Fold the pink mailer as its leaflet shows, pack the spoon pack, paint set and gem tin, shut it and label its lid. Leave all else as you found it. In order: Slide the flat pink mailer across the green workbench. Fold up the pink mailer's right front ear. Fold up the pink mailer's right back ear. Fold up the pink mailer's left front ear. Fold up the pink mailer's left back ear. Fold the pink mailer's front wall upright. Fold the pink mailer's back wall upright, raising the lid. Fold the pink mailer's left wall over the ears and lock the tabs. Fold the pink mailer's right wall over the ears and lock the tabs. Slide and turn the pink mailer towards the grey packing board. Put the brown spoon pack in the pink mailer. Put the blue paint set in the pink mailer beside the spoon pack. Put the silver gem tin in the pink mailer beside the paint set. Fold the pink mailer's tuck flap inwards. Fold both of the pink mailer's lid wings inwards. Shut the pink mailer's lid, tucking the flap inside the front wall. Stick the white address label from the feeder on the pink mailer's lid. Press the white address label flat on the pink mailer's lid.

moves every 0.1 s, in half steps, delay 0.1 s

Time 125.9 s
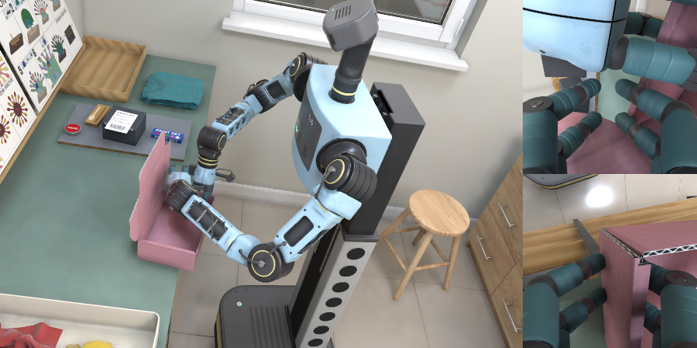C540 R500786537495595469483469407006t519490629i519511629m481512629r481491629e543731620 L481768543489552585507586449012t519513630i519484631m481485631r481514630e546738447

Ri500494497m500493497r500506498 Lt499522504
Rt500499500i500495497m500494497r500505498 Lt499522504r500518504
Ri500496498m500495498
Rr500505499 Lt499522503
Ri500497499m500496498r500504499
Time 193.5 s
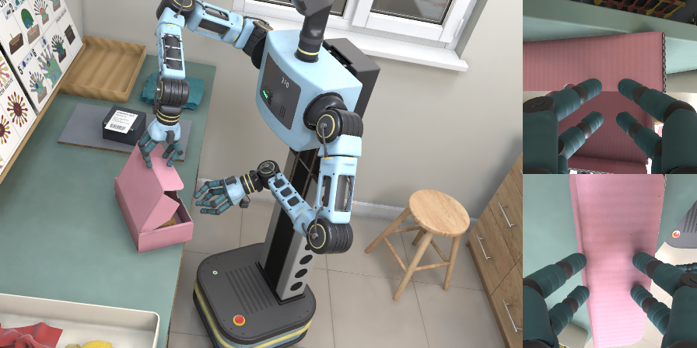C540 R467737527487599494589514543041t518471631i519528631m481529631r481471631e466659603 L501773527415550484517499402011t519513631i519486631m481487631r481513631e581734470

L456546574t500494498i500509496m500510496r500490496
L456534550501508494500t500501501i500498501m500497501r500503501
L457520521t500497499i500506498m500506498r500494498
L461510502t500503502i500496503m500495502r500505502
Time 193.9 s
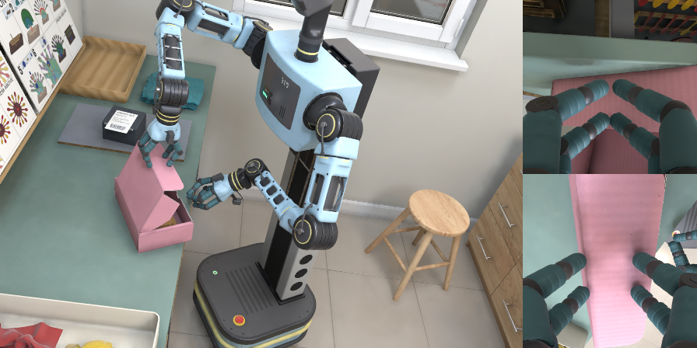C540 R467737527487599494589514543041t518471631i519528631m481529631r481471631e466659603 L493782539418557494507499400003t519510630i519491629m481492629r481508629e574738477

Rr500500501
L491500499
Rt501500501
Li500499500
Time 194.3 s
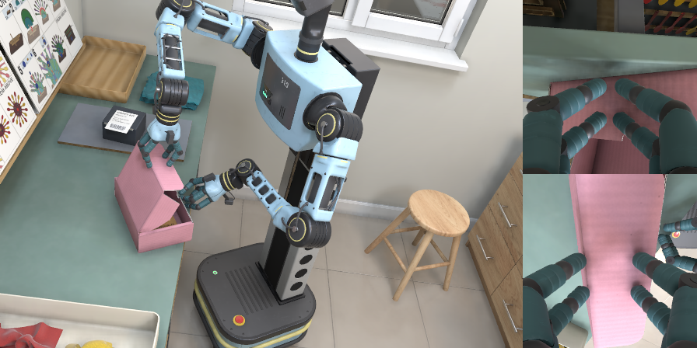C540 R467737527487599494589514543041t519471631i519528631m481529631r481471631e466659603 L489782539418557495506500400008t519513631i519488631m481488631r481512631e572738477

hold
R505506503498500503500t500499500i500502500m500502500r500498500
R511520509493500515500
R516534512491500518500t499497500i500503500m500503500r500496500
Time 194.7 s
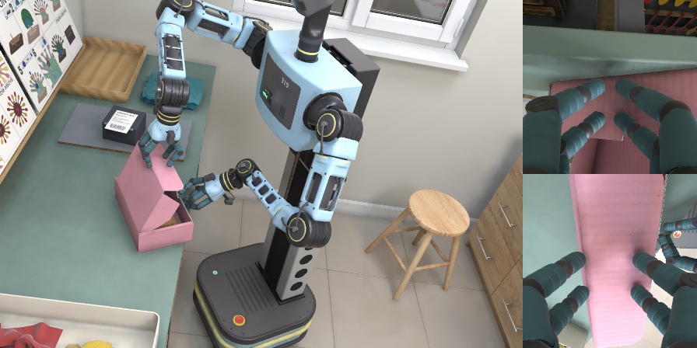C540 R467738527484598492589518543044t519469632i519529631m481530631r481470631e466659603 L489782539418557495506500400008t519513631i519488631m481488631r481512631e572738477

R516540512m500503500
R514540508t500498499i500503500m500504500r500497499
R510542506501500498500t500500499
R510544506500500500500t500504499i500496499m500496499r500505499
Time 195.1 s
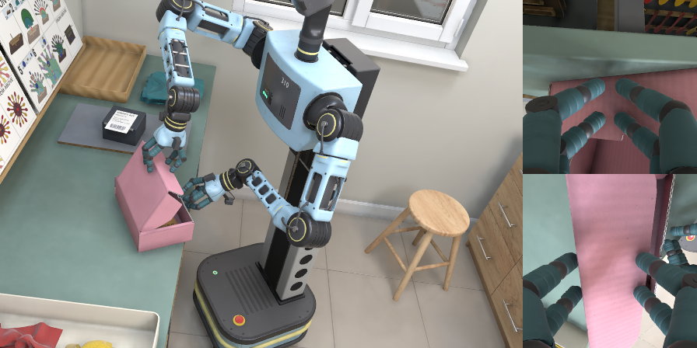C540 R469745529478597490587524542054t519462631i519532631m481533631r481462631e466660603 L489782539418557495506500400009t519513631i519488631m481488631r481512630e572738477

R514544508496500511500t500515498i500483497m500482497r500520497e502506485
R519544511490500520500t500528494i500468490m500466489r500539490
R517536510485500528500t500517496i500477493m500475493r500526494
R520538510483500532500t500503499i500494498m500494498r500508498 Lr500502501
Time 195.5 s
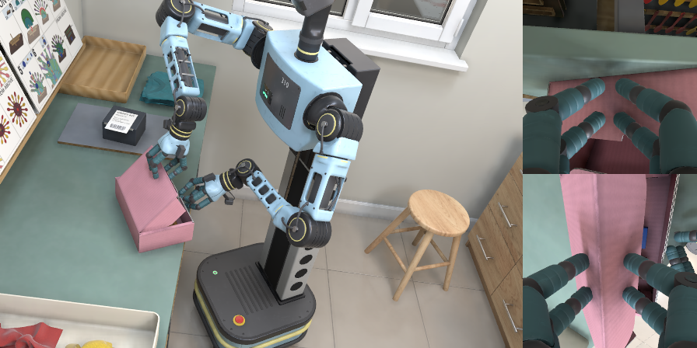C540 R471751530468594485584535541017t519480628i519513627m481514627r481480629e467661600 L489782539418557495506500400009t519513631i519488631m481488631r481511630e572738477

R525544513480500541500t500491502i500511503m500511503r500491501
R525544513480498541500t500489502i500513503m500514503r500489501
R517530506485498528500r500491501
Rm500505501 Lr500499500
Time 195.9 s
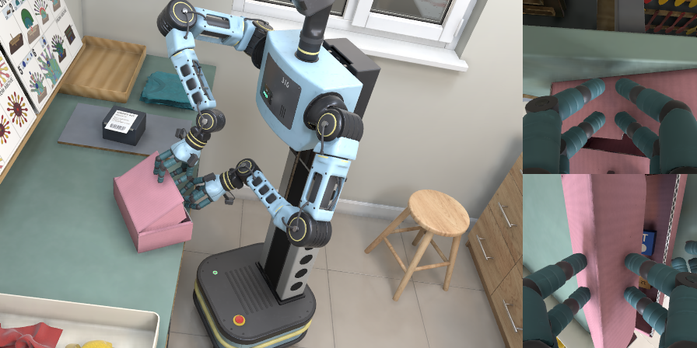C540 R475758531448581475573558536040t519469630i519525630m481526630r481469630e468664593 L489782539418557495506500400009t519513631i519488631m481488631r481513631e572738477

R502504501
hold
Ri500501500
Rt500501501i500501501
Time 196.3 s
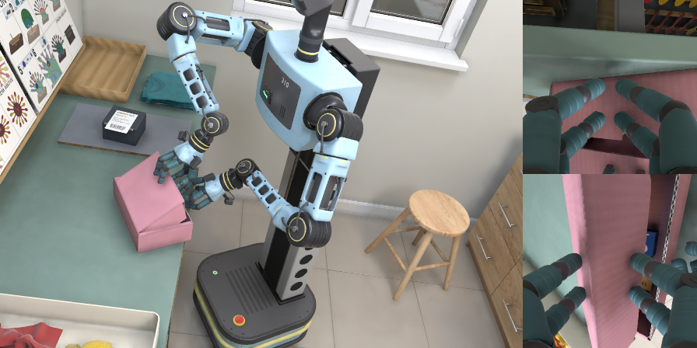C540 R475758532447581474573559536042t519468630i519526630m481527630r481468630e469664592 L489782539418557495506500400009t519513631i519488631m481488631r481512631e572738477

R502506501498500503500r500502501 Lr500501500
R507518504495500513500
R512528507492500516500t500502500m500501500
R515530507r500502500
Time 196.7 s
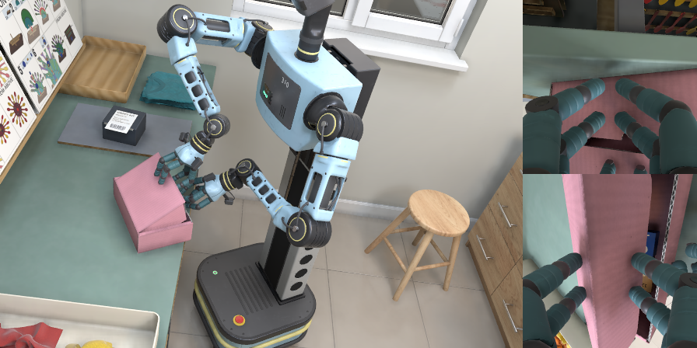C540 R476761532442577472569564534043t519468631i519527631m481528630r481468631e469667589 L489782539418557495506500400009t519513631i519488631m481488631r481513631e572738477

R512526507501502498500
R512518507510500480500
R512512507516500465500t500502499i500499499
R510508506520500459500r500502499
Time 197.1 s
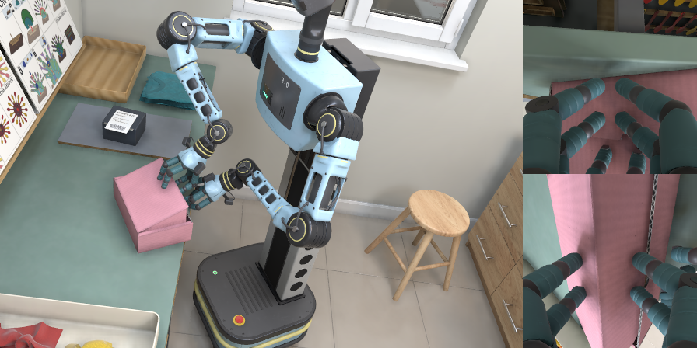C540 R478765533452585477576553537043t519468631i519527630m481528630r481468631e468669590 L489782539418557495506500400009t519513631i519488631m481488631r481513631e572738477

R510506506520500459500m500499500 L511500493t500502500i500497500m500497500r500502500
R510508506520500459500 L539502474
R510508503519500460500t500502501i500504501m500503501r500503501 L564498452t500504500i500496500m500496500r500504500e549470450
R510510503518500462500r500503501 L577486430i500497500m500497500e562450432
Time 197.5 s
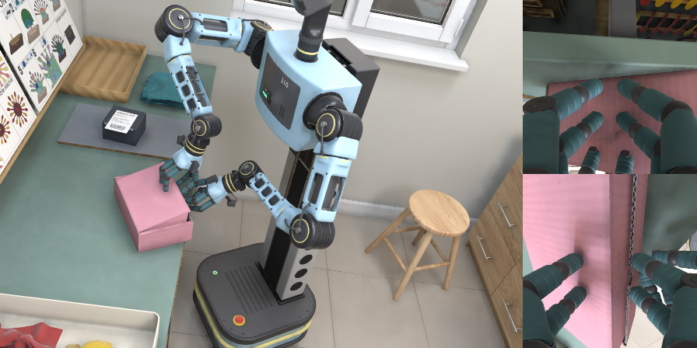C540 R480767534475596489586527542044t519469631i519529630m481529631r481468631e466668595 L496782533418557495506500400015t519516631i519484631m481484631r481516631e577736473

R508508502515500463500t500503501 L572472422
R508510502514500464500 L558470430
R507514504514500469500e495524504 L542476450
R504516505511500478500r500501500 L522486476
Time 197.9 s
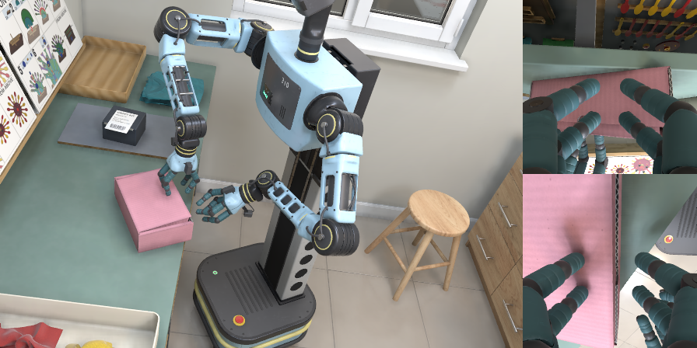C540 R482768535494600497590507544045t519470631i519531631m481531631r481470631e465672597 L505778522418558495506500400018t519517631i519483631m481483631r481517631e587725461

R502516504507500485500r500499500 L508494491
R501510503
hold
R501502503t500501499
